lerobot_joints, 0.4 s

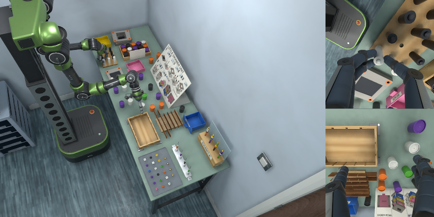R joints 14 2 111 -37 -97 -119, 458 -384 179, 0 0 -100, -9 100 0, 126, tips 0 -75 146, 12 74 147, -12 74 147. L joints -15 -22 116 -30 -66 -130, 375 195 76, 0 1 -100, 87 50 1, 13, tips 0 16 146, 12 -14 147, -12 -15 147. Torso joints 732. Base. Camera 140 -1304 1669, 27 46 -84, 91 -40 7
{"right_j1.pos": 14.2, "right_j2.pos": 2.4, "right_j3.pos": 111.2, "right_j4.pos": -37.4, "right_j5.pos": -96.6, "right_j6.pos": -119.4, "right_grip.pos": 100, "right_thumb_x.pos": 0.0, "right_thumb_y.pos": -74.9, "right_thumb_z.pos": 145.6, "right_index_x.pos": 11.5, "right_index_y.pos": 73.7, "right_index_z.pos": 146.7, "right_middle_x.pos": -11.5, "right_middle_y.pos": 73.7, "right_middle_z.pos": 146.7, "left_j1.pos": -15.2, "left_j2.pos": -21.8, "left_j3.pos": 116.1, "left_j4.pos": -30.2, "left_j5.pos": -66.5, "left_j6.pos": -129.7, "left_grip.pos": 10, "left_thumb_x.pos": 0.0, "left_thumb_y.pos": 15.7, "left_thumb_z.pos": 145.8, "left_index_x.pos": 11.5, "left_index_y.pos": -14.3, "left_index_z.pos": 147.3, "left_middle_x.pos": -11.5, "left_middle_y.pos": -15.0, "left_middle_z.pos": 146.8, "t1.pos": 731.7, "forward.pos": 0.0, "left.pos": 0.0, "turn_left.pos": 0.0}

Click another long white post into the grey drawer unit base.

{"right_j1.pos": 14.2, "right_j2.pos": 2.5, "right_j3.pos": 111.1, "right_j4.pos": -37.5, "right_j5.pos": -96.6, "right_j6.pos": -119.3, "right_grip.pos": 100, "right_thumb_x.pos": 0.0, "right_thumb_y.pos": -74.8, "right_thumb_z.pos": 145.6, "right_index_x.pos": 11.5, "right_index_y.pos": 73.6, "right_index_z.pos": 146.8, "right_middle_x.pos": -11.5, "right_middle_y.pos": 73.6, "right_middle_z.pos": 146.8, "left_j1.pos": -15.1, "left_j2.pos": -21.8, "left_j3.pos": 115.9, "left_j4.pos": -30.2, "left_j5.pos": -66.3, "left_j6.pos": -129.6, "left_grip.pos": 0, "left_thumb_x.pos": 0.0, "left_thumb_y.pos": -0.6, "left_thumb_z.pos": 139.2, "left_index_x.pos": 11.5, "left_index_y.pos": -0.5, "left_index_z.pos": 141.9, "left_middle_x.pos": -11.5, "left_middle_y.pos": -2.8, "left_middle_z.pos": 142.4, "t1.pos": 731.6, "forward.pos": 0.0, "left.pos": 0.0, "turn_left.pos": 0.0}
